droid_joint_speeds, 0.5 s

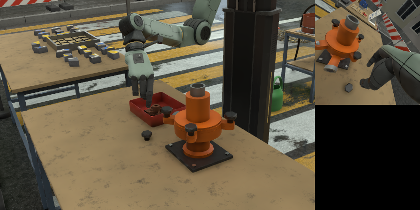R joints 6 26 84 31 -89 -53, 685 53 958, 0 0 -100, 61 79 0, 31, tips 19 21 149, 19 91 150, 8 52 89, -13 48 80. Torso joints 734. Base. Camera 1483 852 1440, -66 -62 -41, -67 74 -5

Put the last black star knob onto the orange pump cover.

[0.13, -0.07, -0.28, 0.06, 0.24, -0.27, 0.73, 0.000, 0.000, 0.000, 0.000, 0.000, 0.000, 0.000, 0.000, 0.000, 0.000, 0.000, 0.000, 0.000, 0.000, 0.000, 0.000]
